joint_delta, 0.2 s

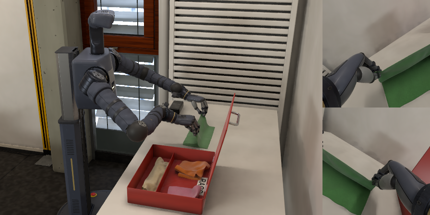R joints 57 39 -87 117 -7 -75 98, 562 -86 885, 48 13 -87, 88 -9 47, 0, tips 13 41 125, 20 51 126, 4 51 126, -13 47 122, -28 49 110. L joints 46 49 -64 105 17 -33 58, 615 146 886, 40 -27 -88, -84 27 -47, 0, tips 15 -41 125, 24 -51 126, 4 -48 126, -13 -47 122, -28 -49 109. Torso joints 682. Base. Camera 482 -1881 1747, -5 92 -38, 100 6 0

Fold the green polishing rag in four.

R468495485500423487529500t504524491i499487495m501494496r500500500l500500500 L432500542512411522538500t502477490i496514494m501507497r500500500 B500500500
